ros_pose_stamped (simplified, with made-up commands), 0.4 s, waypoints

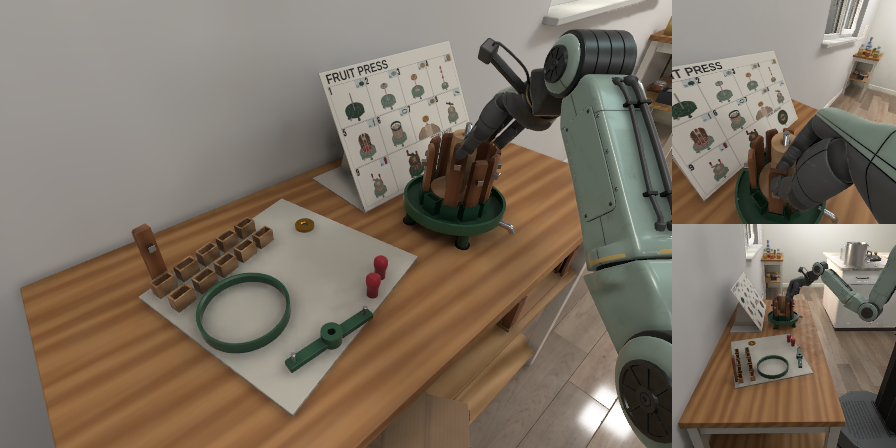R 548 -336 207, 48 16 -86, 32 -95 0, 0, tips 19 44 148, 22 69 150, 8 54 75, -14 51 68. Base. Camera 231 245 518, 60 -51 -61, -66 -75 -1
pose: {position: {x: 0.5478, y: -0.3359, z: 0.2072}, orientation: {x: -0.952, y: -0.154, z: -0.259, w: 0.043}}
gripper: {position: 0.0000}
thumb: {thumb_x: 0.0195, thumb_y: 0.0442, thumb_z: 0.1479}
index: {index_x: 0.0219, index_y: 0.0686, index_z: 0.1495}
middle: {middle_x: 0.0082, middle_y: 0.0543, middle_z: 0.0754}
ring: {ring_x: -0.0135, ring_y: 0.0506, ring_z: 0.0677}
base: {forward: 0.0000, left: 0.0000, turn_left: 0.000}

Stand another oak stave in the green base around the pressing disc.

pose: {position: {x: 0.5472, y: -0.3362, z: 0.1828}, orientation: {x: -0.953, y: -0.154, z: -0.259, w: 0.043}}
gripper: {position: 0.0001}
thumb: {thumb_x: 0.0216, thumb_y: 0.0612, thumb_z: 0.1418}
index: {index_x: 0.0245, index_y: 0.0525, index_z: 0.1433}
middle: {middle_x: 0.0081, middle_y: 0.0538, middle_z: 0.0760}
ring: {ring_x: -0.0135, ring_y: 0.0504, ring_z: 0.0681}
base: {forward: -0.0001, left: 0.0000, turn_left: 0.000}
